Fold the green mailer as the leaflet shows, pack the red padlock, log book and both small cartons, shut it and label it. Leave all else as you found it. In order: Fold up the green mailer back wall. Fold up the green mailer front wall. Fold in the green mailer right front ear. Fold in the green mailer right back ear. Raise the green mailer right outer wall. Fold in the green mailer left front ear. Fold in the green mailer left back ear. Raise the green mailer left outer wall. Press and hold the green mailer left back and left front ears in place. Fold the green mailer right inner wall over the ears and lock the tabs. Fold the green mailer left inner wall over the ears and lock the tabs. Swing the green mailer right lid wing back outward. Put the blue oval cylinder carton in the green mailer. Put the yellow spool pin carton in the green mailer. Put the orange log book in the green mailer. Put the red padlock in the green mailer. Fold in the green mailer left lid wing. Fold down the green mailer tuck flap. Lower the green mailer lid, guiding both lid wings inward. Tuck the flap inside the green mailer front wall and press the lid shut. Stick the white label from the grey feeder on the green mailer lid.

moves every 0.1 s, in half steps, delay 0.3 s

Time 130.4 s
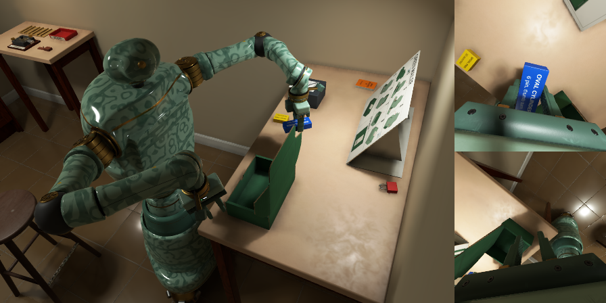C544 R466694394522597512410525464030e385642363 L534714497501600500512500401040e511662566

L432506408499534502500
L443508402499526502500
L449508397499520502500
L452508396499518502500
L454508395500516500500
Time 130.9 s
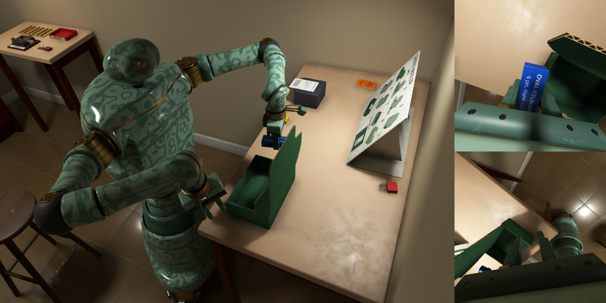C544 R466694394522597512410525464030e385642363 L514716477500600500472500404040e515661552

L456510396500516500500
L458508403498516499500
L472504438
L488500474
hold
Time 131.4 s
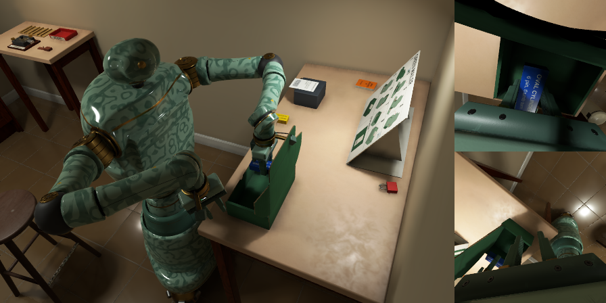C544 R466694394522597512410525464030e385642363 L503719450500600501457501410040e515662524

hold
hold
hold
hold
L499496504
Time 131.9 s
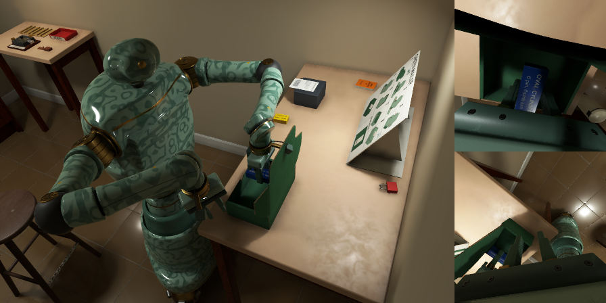C544 R466694394522597512410525464030e385642363 L500720444500600500454500411040e513662516

hold
hold
hold
L505526504
L508554507
L508570507
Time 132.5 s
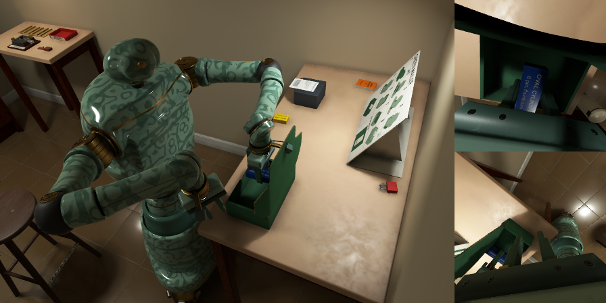C544 R466694394522597512410525464030e385642363 L500719445500600500455500411040e513662516

L503570503
L499566502
L497560501
L499544502
L500528500
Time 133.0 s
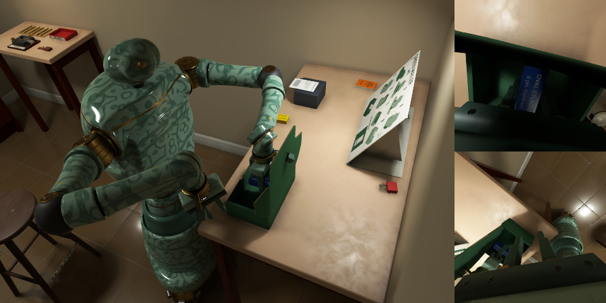C544 R466694394522597512410525464030e385642363 L501735446500600500454500411040e513673517

L500510500
hold
hold
L497498501500500500509
hold
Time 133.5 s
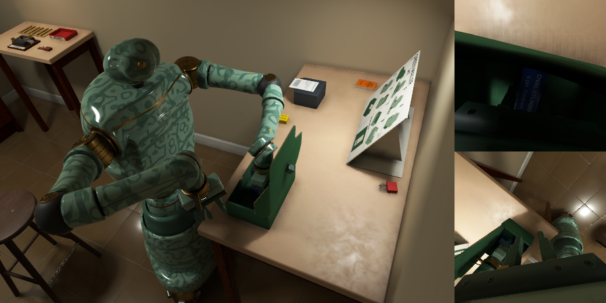C544 R466694394522597512410525464030e385642363 L501743446500600500454500411040e513678517

hold
hold
L500494500
L500462500
L500428500
L499410502
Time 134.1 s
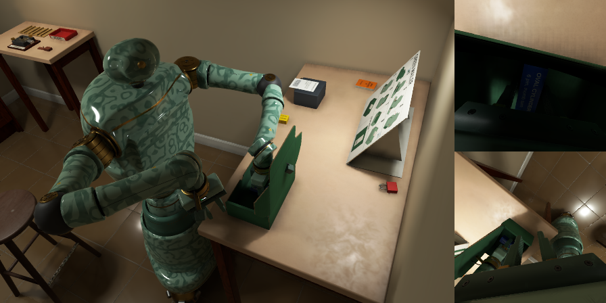C544 R466694394522597512410525464030e385642363 L501743446500600500454500411049e513677517

L500410506500500500525
L506416519
L515428540e507460539
L526454567e511480566
L534478590
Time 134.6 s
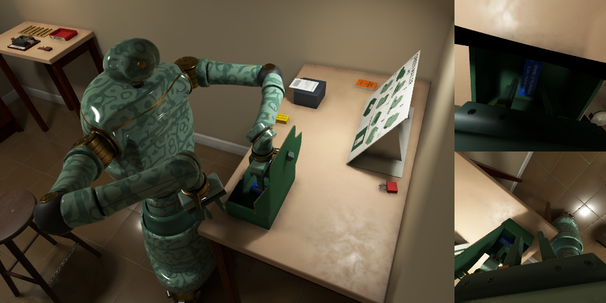C544 R466694394522597512410525464030e385642363 L501727446501600500454500411053e514666517

L541492601502498501500
L543492602
L540494603
L538494604500498500500
L535498605
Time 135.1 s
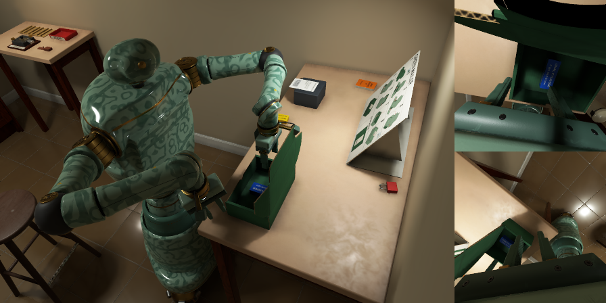C544 R466694394522597512410525464030e385642363 L510716466500600500455500411074e516661541

L533504606
L528510607503498499500
L522514607
L517518607
L515520608502498501500
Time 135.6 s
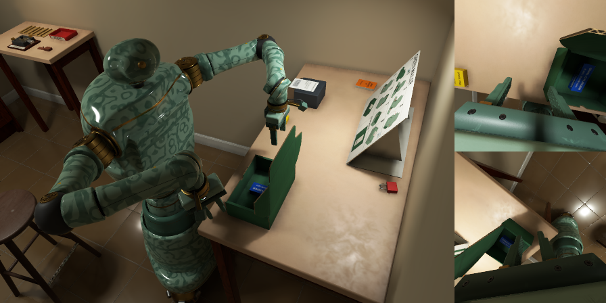C544 R466694394522597512410525464030e385642363 L518715490500600499456499410074e512662563

L513520607
L511520607
L511522607
L513522607503498499500
L513520607
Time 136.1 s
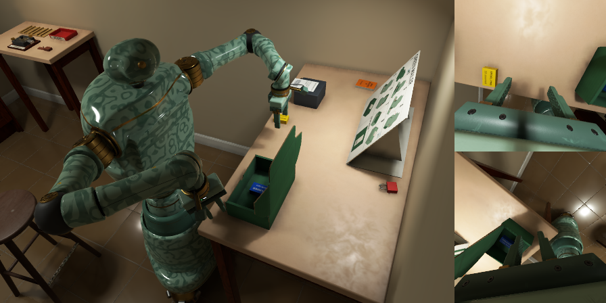C544 R466694394522597512410525464030e385642363 L523719518500600499457499410074e500666586

L511518600
L506510562500498500500
L502504524
hold
hold
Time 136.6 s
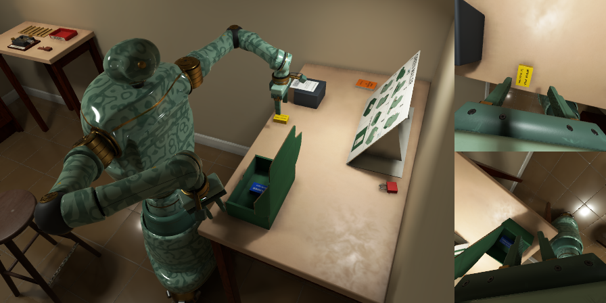C544 R466694394522597512410525464030e385642363 L526725545500600500458500409074e482667603

hold
hold
L497532497500498500497
L491566495500496500500
L493574497
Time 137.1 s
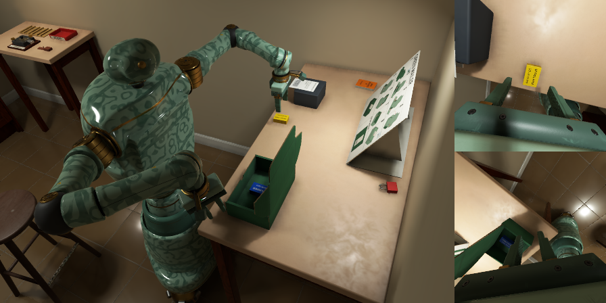C544 R466694394522597512410525464030e385642363 L527726548500600500459500409074e480667604

L496562499500498500497
L498548499
L500538500500500500497
L500522500
L500506500499500497497
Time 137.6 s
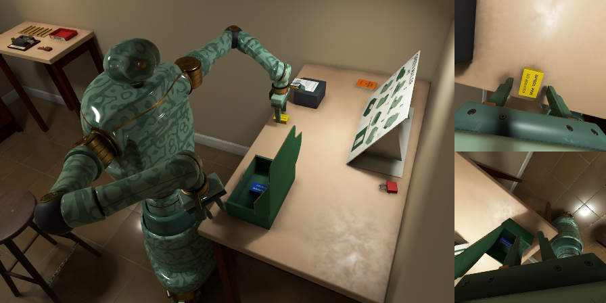C544 R466694394522597512410525464030e385642363 L526740547499600500461500408068e482668603

hold
L497498501500500500497
hold
L500500500500500500497
hold
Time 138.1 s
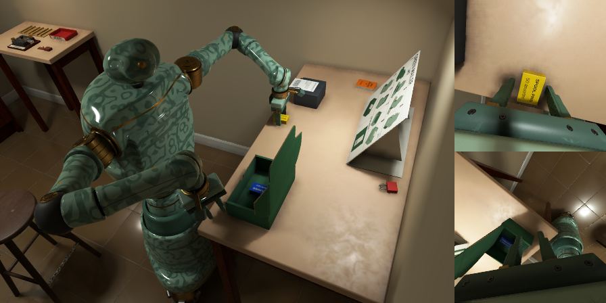C544 R466694394522597512410525464030e385642363 L526744547500600500461500408059e483669602

L498498499500500500497
hold
L500498500500500500497
hold
L499500502500500500497
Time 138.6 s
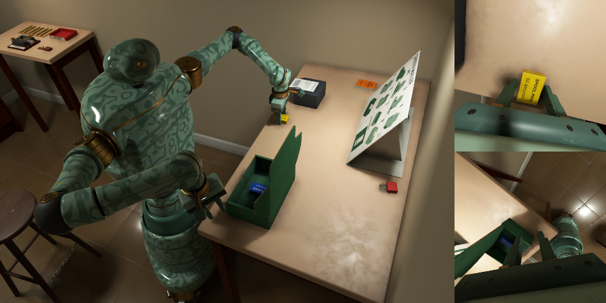C544 R466694394522597512410525464030e385642363 L525744547500600500461500408053e483669602

hold
L499500502500500500497
L500498500
L498498499500500500497
hold
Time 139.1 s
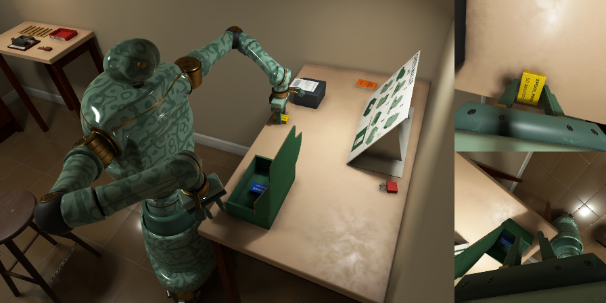C544 R466694394522597512410525464030e385642363 L526744547500600500461500408044e483669602

L500500500500500500497
hold
hold
hold
L499470502
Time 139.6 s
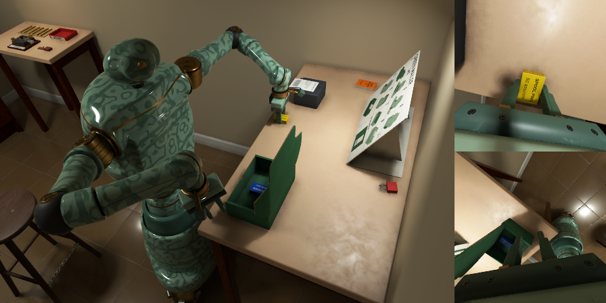C544 R466694394522597512410525464030e385642363 L526744547500600500461500408039e483669602

L497438501
L497408501
L497394497500502500500
L497394475
L495408451500502500500
L492440418500504500500
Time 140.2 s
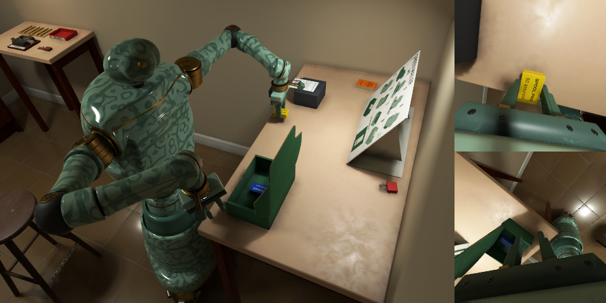C544 R466694394522597512410525464030e385642363 L525733547500600500461500408039e481668604

L490470396
L488490384e581492428
L489498382499502502500e575490419
L488498384500504500500
L484500383
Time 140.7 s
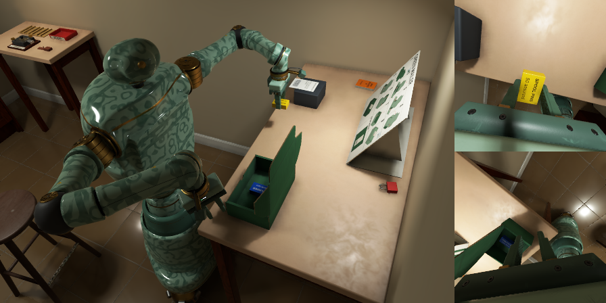C544 R466694394522597512410525464030e385642363 L524714532500600500458500409039e491667596

L482500384498502499500
L477502385497502501500
L467506389497502501500
L456510391
L445512396498502499500
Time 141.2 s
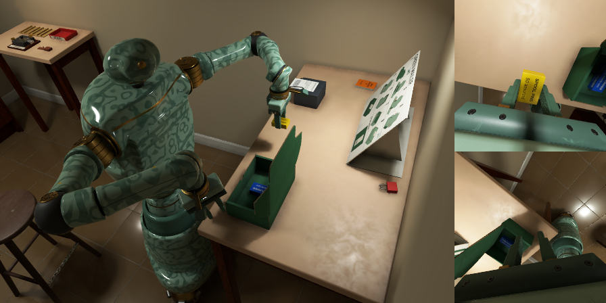C544 R466694394522597512410525464030e385642363 L520714499500600501457501410039e511664568

L439514402
L434516404497502501500
L436516409
L458510441
hold
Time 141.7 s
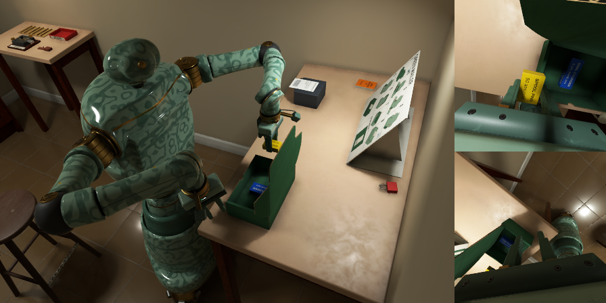C544 R466694394522597512410525464030e385642363 L509717475500600501455501411039e516663546

L498500499
hold
hold
hold
L504528500
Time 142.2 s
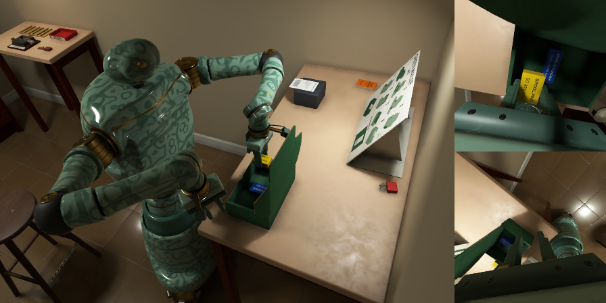C544 R466694394522597512410525464030e385642363 L500719462500600500455500411039e516663533

L509556499
L506572500e499556497
L503572499
L500570500
L500564500
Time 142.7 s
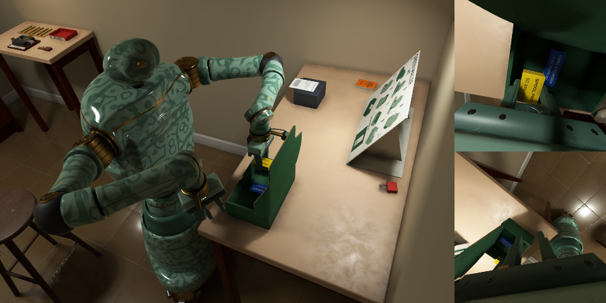C544 R466694394522597512410525464030e385642363 L501726462500600500455500411039e516670533

L500548500
L500528500
L499512502
hold
hold
